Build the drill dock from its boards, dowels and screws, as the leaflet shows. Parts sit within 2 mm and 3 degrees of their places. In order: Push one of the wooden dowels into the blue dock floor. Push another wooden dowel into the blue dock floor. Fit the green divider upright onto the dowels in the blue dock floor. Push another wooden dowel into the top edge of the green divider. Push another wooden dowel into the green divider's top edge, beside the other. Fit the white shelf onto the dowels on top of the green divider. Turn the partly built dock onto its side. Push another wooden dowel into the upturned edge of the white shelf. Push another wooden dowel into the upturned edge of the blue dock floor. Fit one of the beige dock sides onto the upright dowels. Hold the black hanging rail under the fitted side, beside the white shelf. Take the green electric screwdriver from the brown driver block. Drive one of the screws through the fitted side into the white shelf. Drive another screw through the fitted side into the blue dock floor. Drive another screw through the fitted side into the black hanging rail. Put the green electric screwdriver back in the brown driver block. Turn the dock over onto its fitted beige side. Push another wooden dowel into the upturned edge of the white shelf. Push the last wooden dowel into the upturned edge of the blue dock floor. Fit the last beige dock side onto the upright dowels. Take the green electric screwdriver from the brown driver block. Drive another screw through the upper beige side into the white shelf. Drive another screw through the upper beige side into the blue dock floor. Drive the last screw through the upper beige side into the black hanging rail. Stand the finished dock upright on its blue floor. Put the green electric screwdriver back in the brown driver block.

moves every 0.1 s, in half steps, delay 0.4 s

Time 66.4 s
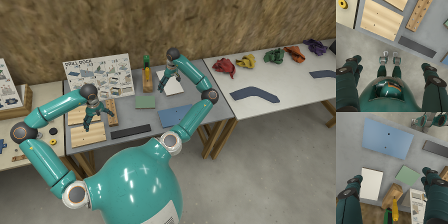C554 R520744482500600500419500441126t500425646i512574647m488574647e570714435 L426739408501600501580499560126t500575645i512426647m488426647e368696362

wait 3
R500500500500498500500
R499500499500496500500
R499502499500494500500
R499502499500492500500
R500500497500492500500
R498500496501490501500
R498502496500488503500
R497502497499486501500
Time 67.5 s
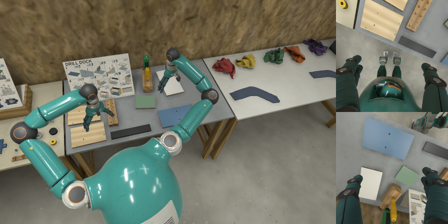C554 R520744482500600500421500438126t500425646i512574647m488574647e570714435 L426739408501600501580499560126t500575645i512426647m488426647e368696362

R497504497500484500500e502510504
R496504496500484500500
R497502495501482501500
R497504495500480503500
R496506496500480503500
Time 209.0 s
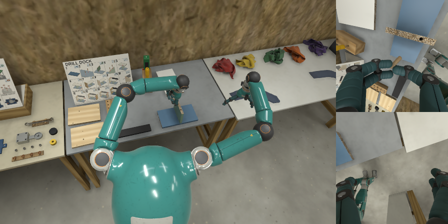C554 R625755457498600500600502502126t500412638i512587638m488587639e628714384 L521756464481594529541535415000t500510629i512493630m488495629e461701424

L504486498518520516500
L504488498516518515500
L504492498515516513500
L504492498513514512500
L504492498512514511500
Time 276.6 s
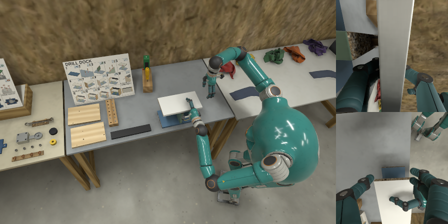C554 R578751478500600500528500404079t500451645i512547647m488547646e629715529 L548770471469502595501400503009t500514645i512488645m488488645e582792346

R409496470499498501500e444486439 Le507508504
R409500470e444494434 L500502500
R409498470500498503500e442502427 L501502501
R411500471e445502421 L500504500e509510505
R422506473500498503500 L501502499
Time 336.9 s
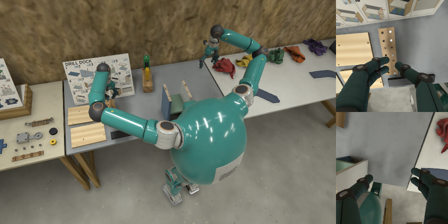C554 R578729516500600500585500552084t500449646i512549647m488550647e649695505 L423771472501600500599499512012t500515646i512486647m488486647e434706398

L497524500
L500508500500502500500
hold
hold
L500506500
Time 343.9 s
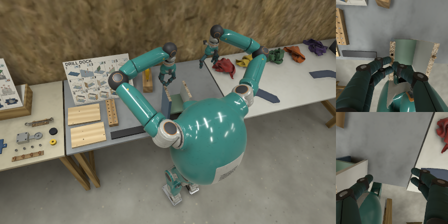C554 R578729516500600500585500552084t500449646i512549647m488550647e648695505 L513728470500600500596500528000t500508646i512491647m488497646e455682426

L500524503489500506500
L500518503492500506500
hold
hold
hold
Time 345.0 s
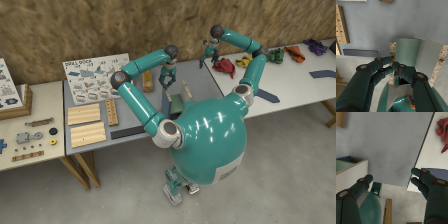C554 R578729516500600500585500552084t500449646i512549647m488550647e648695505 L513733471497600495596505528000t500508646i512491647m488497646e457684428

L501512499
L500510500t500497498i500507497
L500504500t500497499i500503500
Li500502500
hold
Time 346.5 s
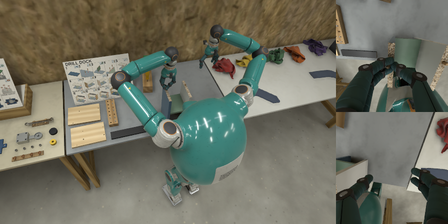C554 R578729516500600500585500552084t500449646i512549647m488550647e648695505 L514736471496600495596505528000t500505645i512496646m488496646e457685429

hold
Lt500497498i500501499m500502499
Li500502499
Lt500498499i500501500
hold
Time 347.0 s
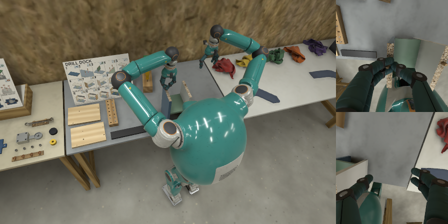C554 R578729516500600500585500552084t500449646i512549647m488550647e648695505 L515736471497600495596505528000t500505645i512496646m488496646e457685429

hold
Lt500497499
L503500500
L504500501
hold
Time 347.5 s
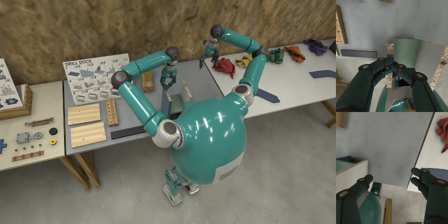C554 R578729516500600500585500552084t500449646i512549647m488550647e648695505 L515736471497600495596505528000t500506645i512496646m488496646e457685429

L500500503
L500500503
L500502503
L502502504
L499500504
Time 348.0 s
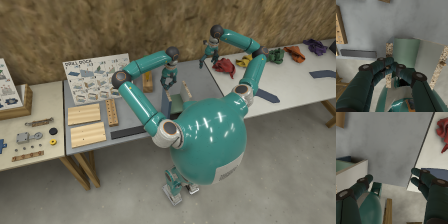C554 R578729516500600500585500552084t500449646i512549647m488550647e648695505 L515736471497600495596505528000t500505645i512496646m488496646e457685430

L499500504
hold
L500500503
hold
hold
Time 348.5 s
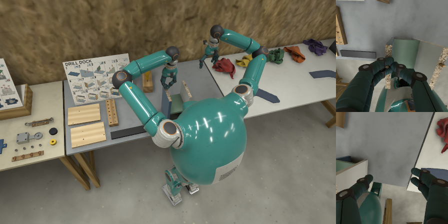C554 R578729516500600500585500552084t500449646i512549647m488550647e648695505 L515736472497600495596505528000t500505645i512496646m488496646e458685430

L499500501
hold
hold
L500500500
L501500499
hold
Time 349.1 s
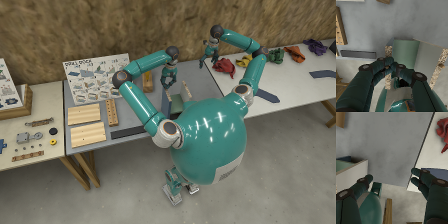C554 R578729516500600500585500552084t500449646i512549647m488550647e648695505 L515736473497600495596505528000t500505645i512496646m488496646e458685430

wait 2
Lt500500499i500499500m500499500
Lt500509501i500491501m500491501
Lt500518501i500481501m500482501
Lt500520500i500480500m500480500
Lt500514500m500483500
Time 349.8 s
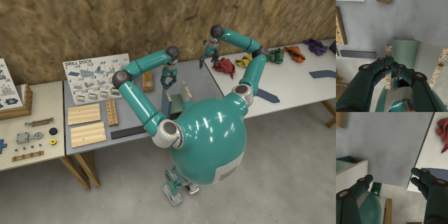C554 R578729516500600500585500552084t500449646i512549647m488550647e648695505 L515736473497600495596505528000t500505645i512496646m488496646e458685430

Lm500491500
Lm500497500
hold
Li500499500
hold
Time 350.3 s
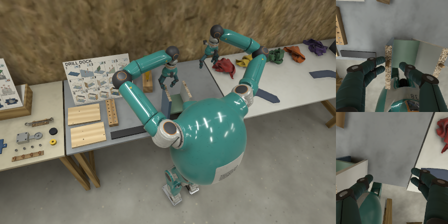C554 R578729516500600500585500552084t500449646i512549647m488550647e648695505 L515736473497600495596505528033t500525646i512476647m488475647e458685430

hold
L490506496505500497500t500503500i500497500m500497500
L483516492509500492500
L485534492
L494552497503500497500
L500560500
L501562501
L500562500
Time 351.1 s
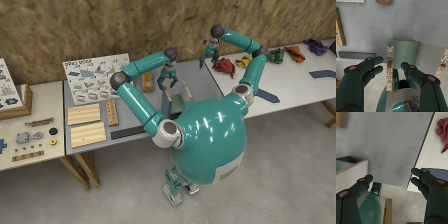C554 R579729517500600500585500552084t500449646i512549647m488550647e648695505 L513738472499600499596501528040t500529646i512472647m488472647e455687428

L501558499
L501546499
L500534500
L499530499
L499532499
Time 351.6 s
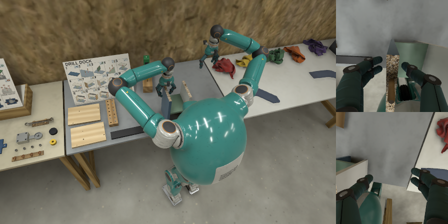C554 R578729516500600500585500552084t500449646i512549647m488550647e648695505 L513753472500600500596500529041t500530646i512471647m488471647e452696428

L499534499
L499536499
hold
L498530496
hold
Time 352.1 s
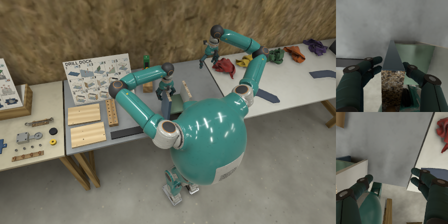C554 R579729516500600500585500552084t500449646i512549647m488550647e648695505 L513760472501600501596499528041t500530646i512471647m488471647e452700428

hold
hold
L497534497
L497538497
L498538496
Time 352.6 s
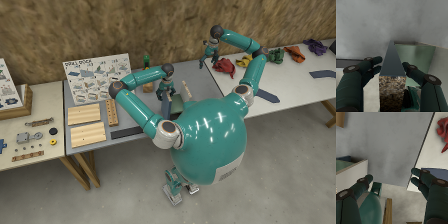C554 R579729516500600500585500552084t500449646i512549647m488550647e648696505 L513761472501600501596499528041t500530646i512471647m488471647e452701428

hold
hold
L496536496
L496538496
hold
hold
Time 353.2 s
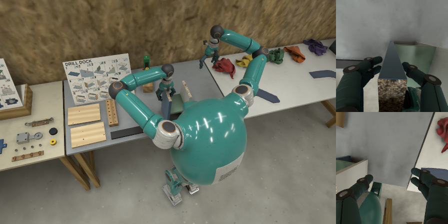C554 R579729516500600500585500552084t500449646i512549647m488550647e648695505 L513762472501600502596498528041t500530646i512471647m488471647e452701428

hold
R497450503t500492500i500509500m500509500e495460493 L498510496
R499410504t500483500i500518500m500517500e489430488 L498480496
R499428501t500478500i500524499m500524499e495446488 L499436499
R500478497t500474494i500526494m500526494 L499396499
Rt500477490i500523490m500523490 L500384500
R501504501t500483490 L497392500
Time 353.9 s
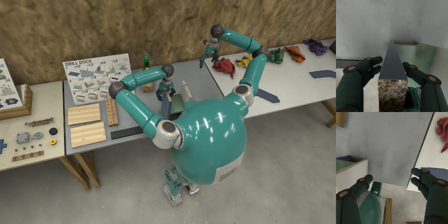C554 R579725516500600500585500552086t500447646i512551647m488551647e648692504 L513762472501600501596499528041t500530646i512471647m488471647e452701428

Rt500490494 L487416494499500501500
Rt500496497 L472444483
L444466466
Rt500501500 L421478451e448492424
L406490443e443498408
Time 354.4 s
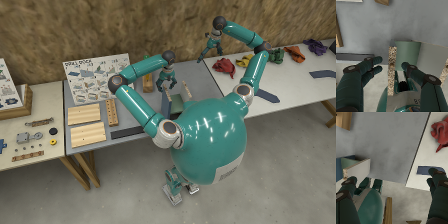C554 R579716516500600500585500552126t500413638i512585640m488586639e647685503 L513737472500600500596500528041t500530646i512471647m488471647e453688426

L403496440e445504402
L403502440
L403502440
L403504440
L403508440
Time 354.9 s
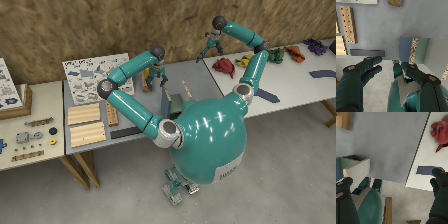C554 R578716516500600500585500552126t500410636i512589637m488589637e647685503 L496727461500600501596500528042t500530646i512471647m488471647e443683410

L403510440499500499500
L405512442
L415514448e505496413
L427514456
L444512466
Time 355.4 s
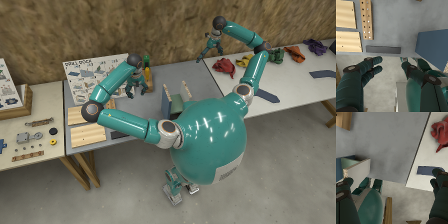C554 R579716516500600500585500552126t500410636i512589637m488589637e647686503 L469727445500600501596500528042t500530646i512471647m488471647e433686381

L462512477
L481506488
L494502497
hold
hold
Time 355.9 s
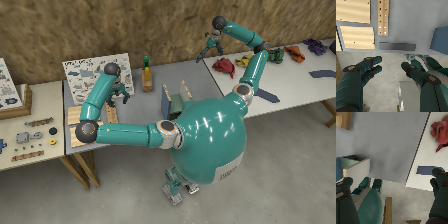C554 R579716516500600500585500552126t500410636i512589637m488589637e647686503 L447731431500600501596499528042t500530646i512471647m488471647e434686359

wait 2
B500503500
B500505500
B501507500
B501509500
B501511500
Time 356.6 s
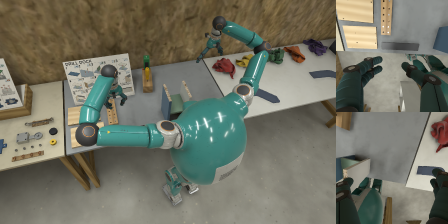C554 R578716516500600500585500552126t500410636i512589637m488589637e647686503 L445731430500600500596500528042t500530646i512471647m488471647e434686357

B501513500
B502515500
B502517500
B502518500
B502520500
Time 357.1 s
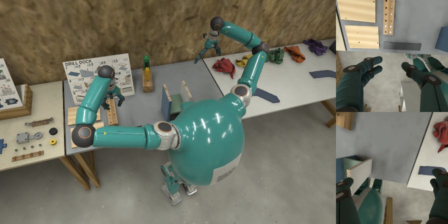C554 R575716515500600500585500552126t500410636i512589637m488589637e643686501 L441731428500600500596500528042t500530646i512471647m488471647e430686355

B502522500
B502524500
B503525500
B503526500
B503528500
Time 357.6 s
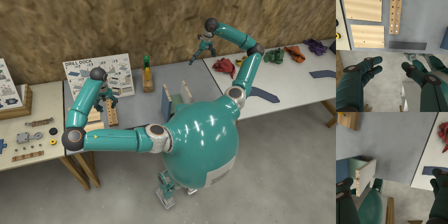C554 R566716511500600500585500552126t500410636i512589637m488589637e635686497 L432731424500600500596500528042t500530646i512471647m488471647e422686351

B503530500
B504531500
B504532499
B503533499
B503535500
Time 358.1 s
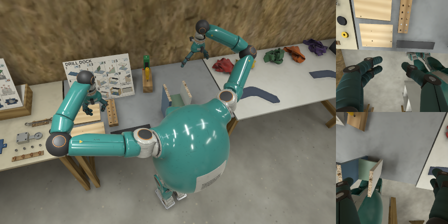C554 R553716505500600500585500552126t500410636i512589637m488589637e622686491 L420731418500600500596500528042t500530646i512471647m488471647e409686345

B504536500
B504536500
B504537500
B504538500
B504539500
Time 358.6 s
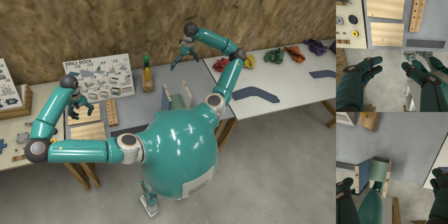C554 R537716497500600500585500552126t500410636i512589637m488589637e606686483 L403731411500600500596500528042t500530646i512471647m488471647e392686338

B504539500
B505539500
B505540500
B504541500
B504541500
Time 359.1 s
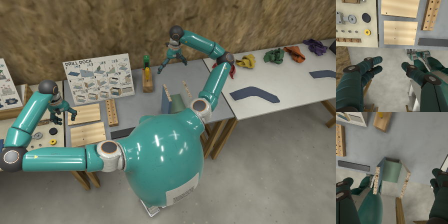C554 R518716488500600500585500552126t500410636i512589637m488589637e587686474 L384731402500600500596500528042t500530646i512471647m488471647e373686329

B504540499
B504540499
B504540500
B505540500
B505539500
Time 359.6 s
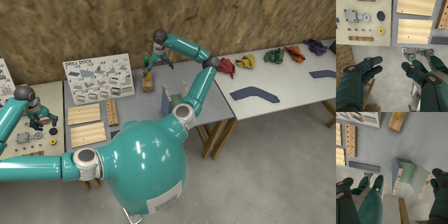C554 R498716479500600500585500552126t500410636i512589637m488589637e567686465 L364731392500600500596500528042t500530646i512471647m488471647e353686320

B504539500
B504538500
B504538500
B504537500
B504536500
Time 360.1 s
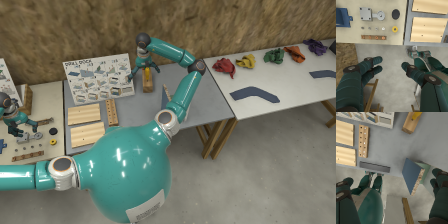C554 R478716469500600500585500552126t500410636i512589637m488589637e547686456 L344731383500600500596500528042t500530646i512471647m488471647e333686311

B504535500
B504534500
B503533500
B503532499
B503530499
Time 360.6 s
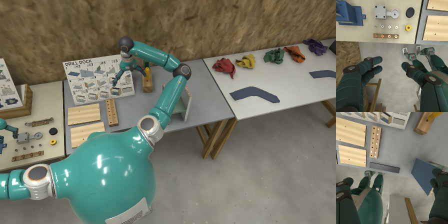C554 R459716461500600500585500552126t500410636i512589637m488589637e528686447 L325731375500600500596500528042t500530646i512471647m488471647e314686302

B503529500
B503528500
B503526500
B503524500
B503523500
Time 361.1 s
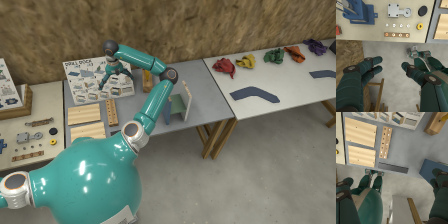C554 R443716453500600500585500552126t500410636i512589637m488589637e512686439 L309731367500600500596500528042t500530646i512471647m488471647e298686294

B502521500
B502519500
B502518500
B502516500
B501514500
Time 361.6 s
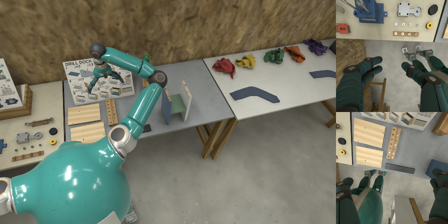C554 R430716447500600500585500552126t500410636i512589637m488589637e499686433 L296731361500600500596500528042t500530646i512471647m488471647e285686288

B501512500
B501510500
B501508500
B501506500
B500504500
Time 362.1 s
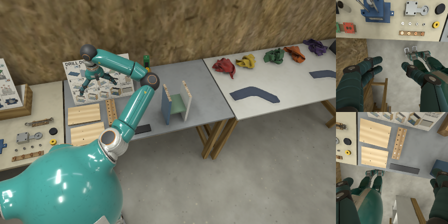C554 R422716443500600500585500552126t500410636i512589637m488589637e490686429 L287731357500600500596500528042t500530646i512471647m488471647e277686284

hold
hold
hold
hold
hold
